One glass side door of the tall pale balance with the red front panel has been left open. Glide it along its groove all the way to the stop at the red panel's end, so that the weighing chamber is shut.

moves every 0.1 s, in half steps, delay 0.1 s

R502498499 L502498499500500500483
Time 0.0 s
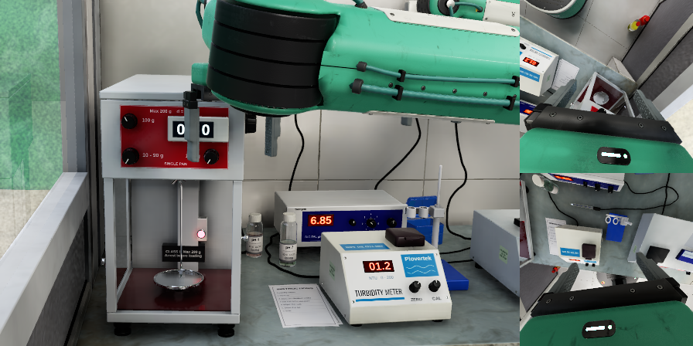C512 R585543583500600500589500546110e678500588 L495546497500600501411500454110e506505405

L516498494496508499500
L539500485491522496477
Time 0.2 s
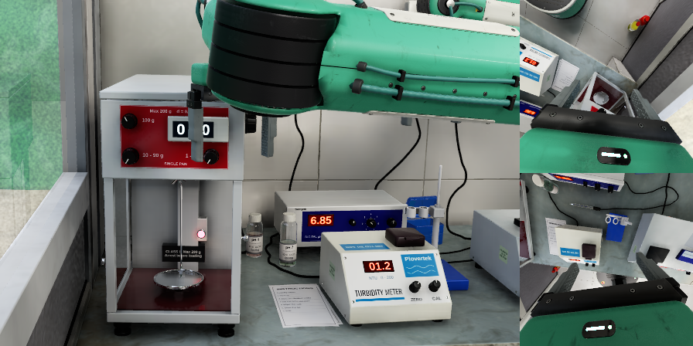C512 R585543583500600500589500546110e678500588 L495546497500600500411500455093e506505405

L567506480485536494500
L592516480479548495483
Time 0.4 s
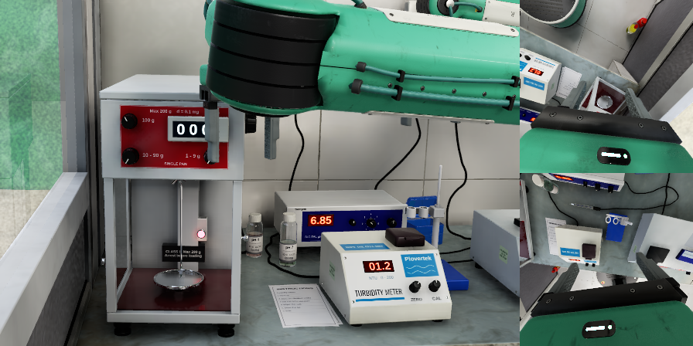C512 R585543583500600500589500546110e678500588 L500546495502600496407500464075e506505405

L603528493476554496500
L601538509474554496483
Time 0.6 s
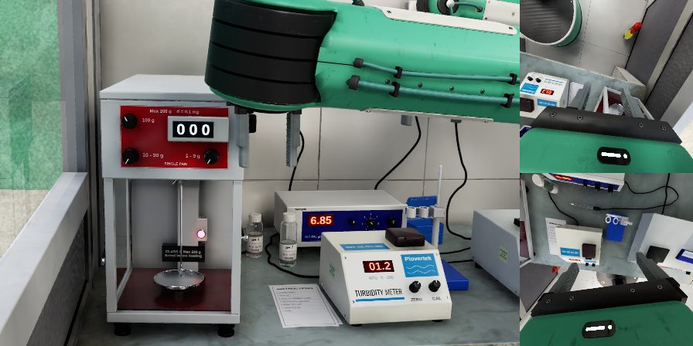C512 R585543583500600500589500546110e678500588 L510549493502599487402499482058e506504407

L585550530474554497500e484452597
L569560546475556502500
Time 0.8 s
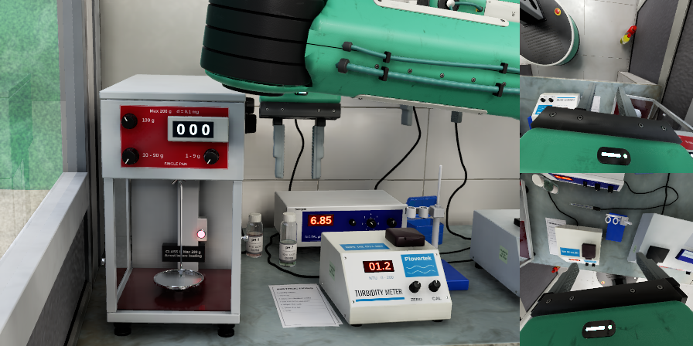C512 R585543583500600500589500546110e678500588 L520553495499597478400500502041e504501413

L547564559474556504500
R504498499 L525568570476554506500
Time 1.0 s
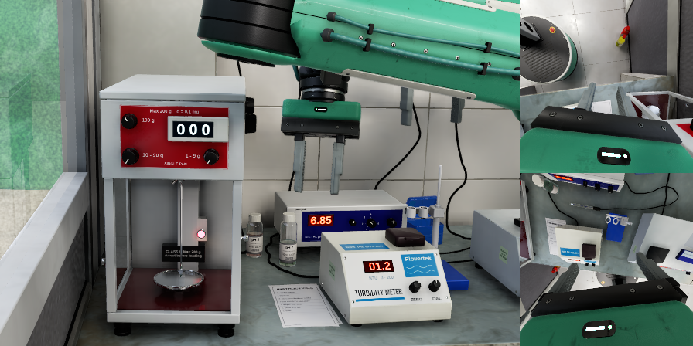C512 R585543583500600500589500546110e678500588 L526560501492595469403499523041e503495426

L505566580477554509500
L490562582481554512500
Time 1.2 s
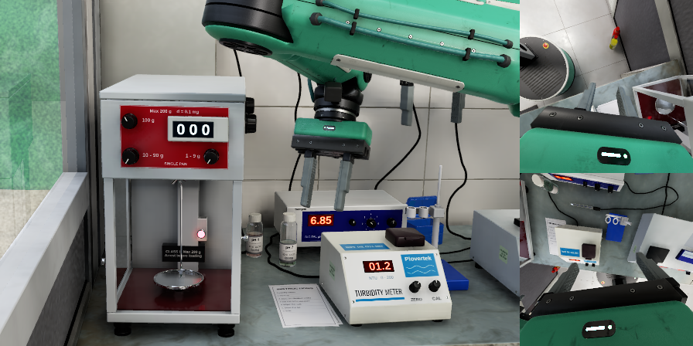C512 R585543583500600500589500546110e678500588 L528568509483591463409500541041e503493442

L476558587482556514500e528504633
L467552591482556516500e535506624
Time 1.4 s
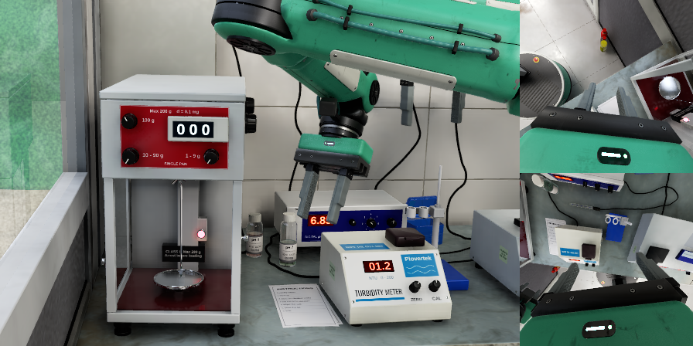C512 R585543583500600500589500546110e678500588 L526574517472587460419501559041e505493457

R502498499 L463546596485556519500e539514615
L461542597486556521500e542518603
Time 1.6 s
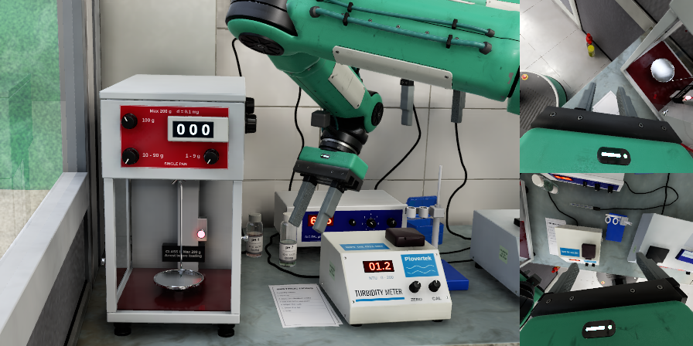C512 R585543583500600500589500546110e678500588 L522580527459583461433501574041e508494470

L458534601488556524500e544516594
L459526605492556525500e537532575
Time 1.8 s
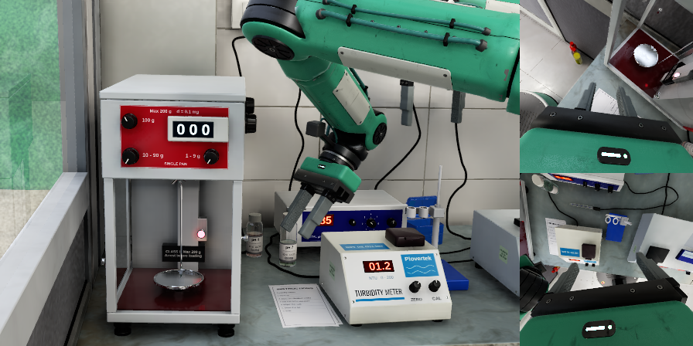C512 R585543583500600500589500546110e678500588 L518585538445577467449501586041e513495481

L464520602494554523500e527544556
L469516591497550522500e517548537
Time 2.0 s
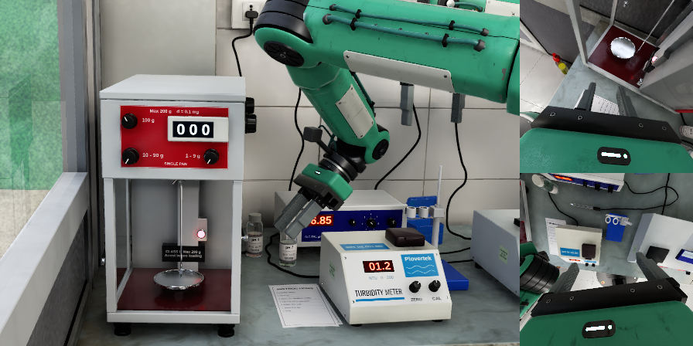C512 R585543583500600500589500546110e678500588 L514588549433571476468501595041e517498489

L471512567499542520500e506542516
L471512540500534516500e495540497
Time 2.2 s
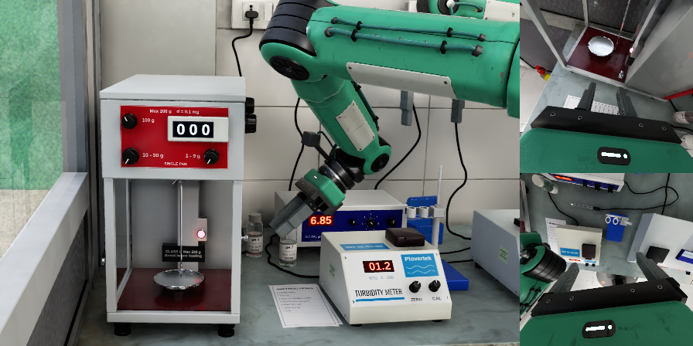C512 R585543583500600500589500546110e678500588 L511590558425565487484501599041e519503494

L477508517501522511500e490532489
hold
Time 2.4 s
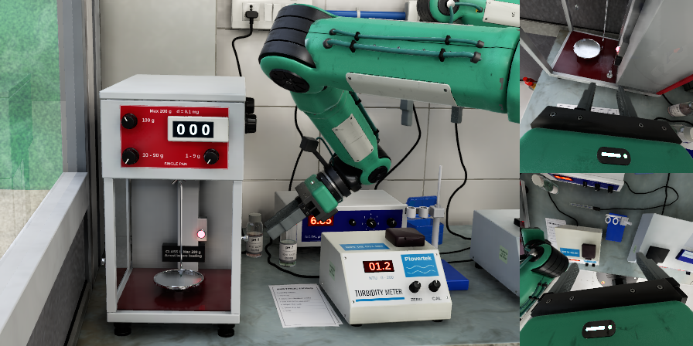C512 R585543583500600500589500546110e678500588 L508592562421561495495501600041e518507494

hold
hold
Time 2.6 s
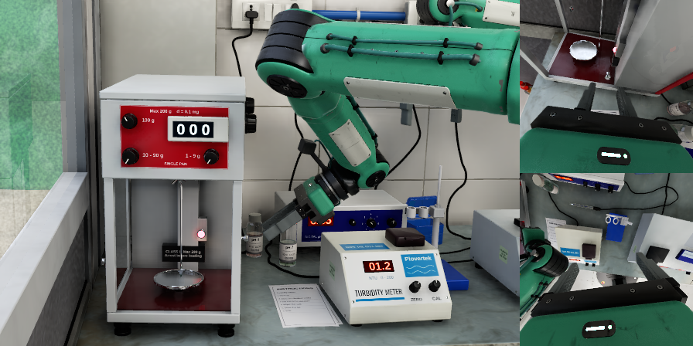C512 R585543583500600500589500546110e678500588 L507592562420560498497500600041e518509493

hold
hold
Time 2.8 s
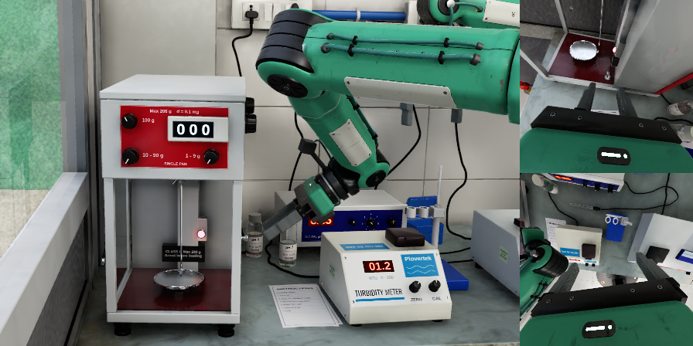C512 R585543583500600500589500546110e678500588 L507592562420560498497500600041e518509493

L500496498
L501494496
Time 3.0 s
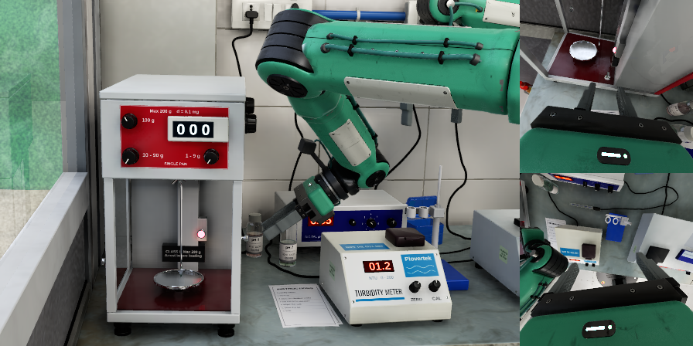C512 R585543583500600500589500546110e678500588 L507592562420560498497500600041e517509492

hold
hold
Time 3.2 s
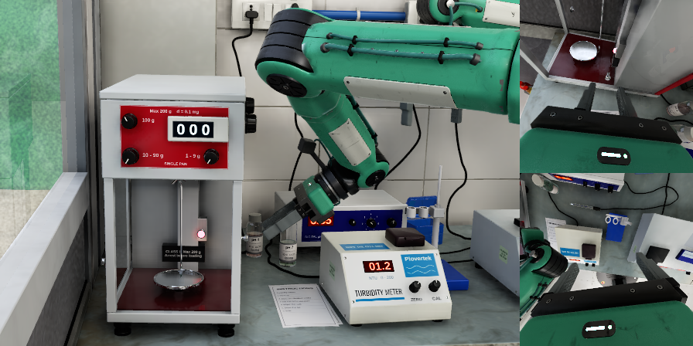C512 R585543583500600500589500546110e678500588 L507591562420560498497500600041e517508492

hold
L485504500
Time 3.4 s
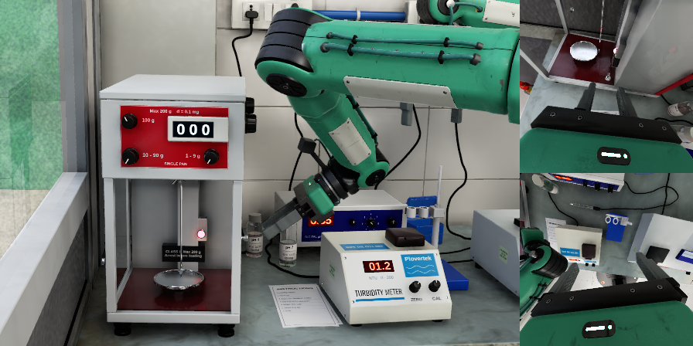C512 R585543583500600500589500546110e678500588 L507591562420560498497500600041e517508492

L469510500500500500492
L461518498
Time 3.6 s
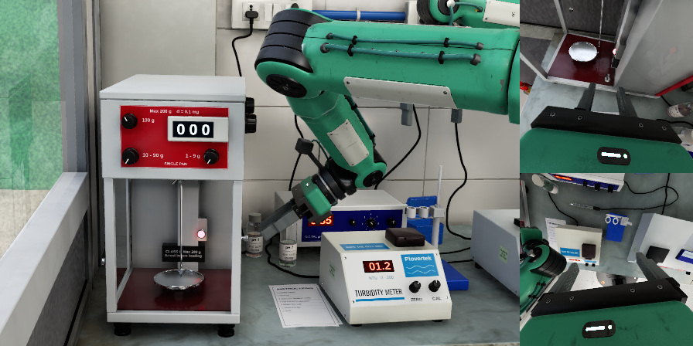C512 R585543583500600500589500546110e678500588 L505592562420560498497500600041e517509492

L466520497500500500484e494526492
L476516498e495526495
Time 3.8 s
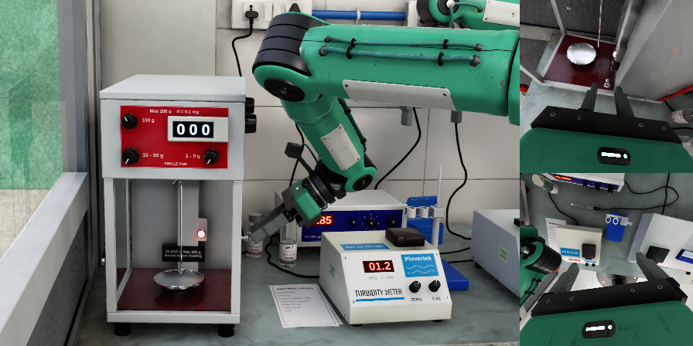C512 R585543583500600500589500546110e678500588 L501594562420560497497500600025e516510491

L486508499
L496502499
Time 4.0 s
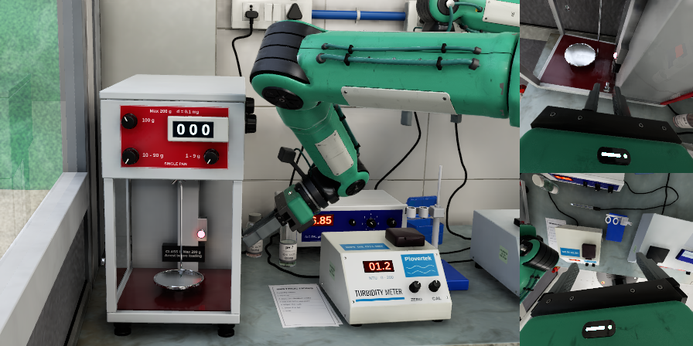C512 R585543583500600500589500546110e678500588 L498596562420560497497500600025e516512490

hold
hold
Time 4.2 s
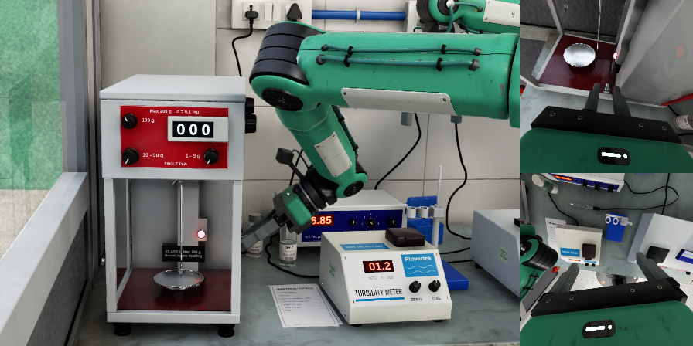C512 R585543583500600500589500546110e678500588 L498597562420560497497500600025e515513489

L502498499502500500484
hold
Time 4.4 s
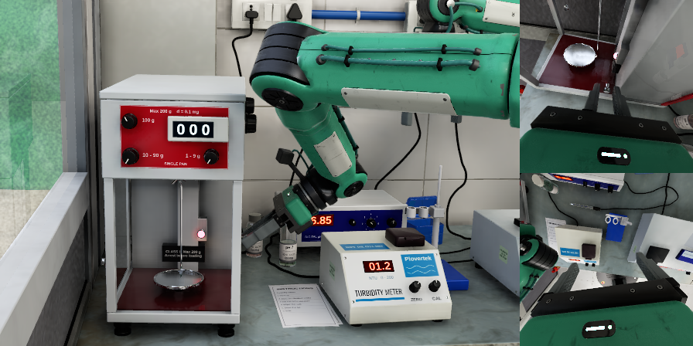C512 R585543583500600500589500546110e678500588 L498597562420560498497500600025e515513489

hold
hold
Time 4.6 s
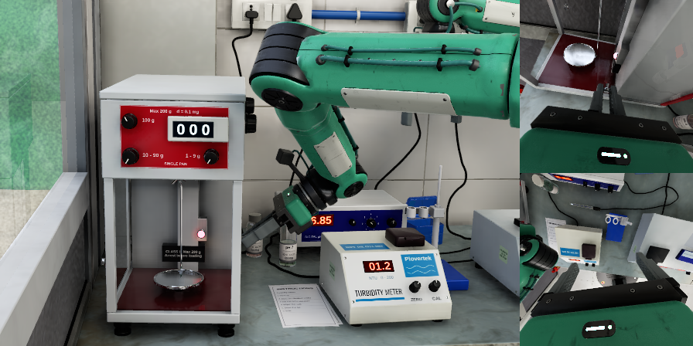C512 R585543583500600500589500546110e678500588 L498597562420560498497499600012e515513489

L502496490
L503496474
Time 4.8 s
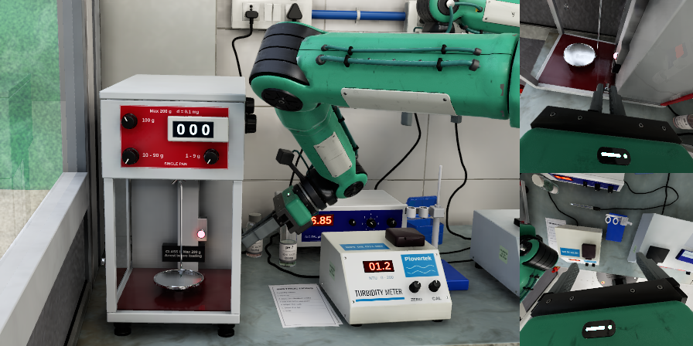C512 R585543583500600500589500546110e678500588 L498597562420560498497499600013e515513489

L504496452
L505496433
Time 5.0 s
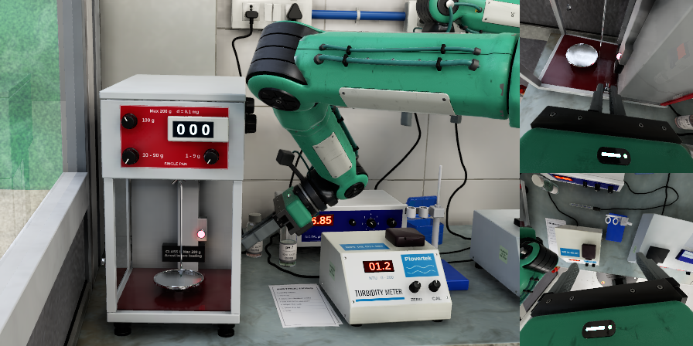C512 R585543583500600500589500546110e678500588 L498597559420560498497499600013e514513488

L505496423e469512443
L504496419e471518435
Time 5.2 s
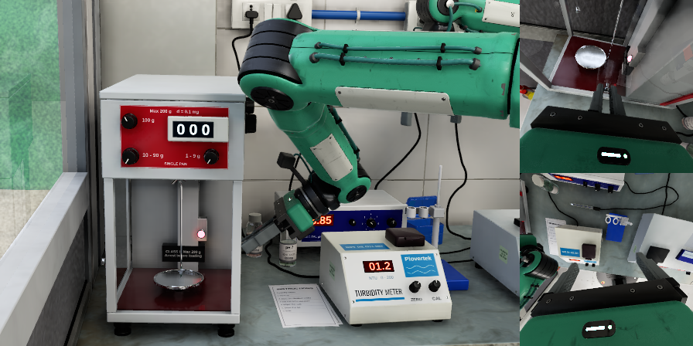C512 R585543583500600500589500546110e678500588 L498597551420560499497499600013e512512483

L504496420e475508442
L504496420
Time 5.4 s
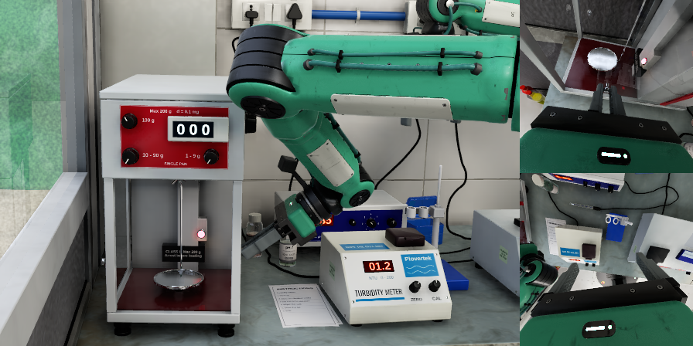C512 R585543583500600500589500546110e678500588 L498597543420560499498499600013e508514475

L504496427
L506496437
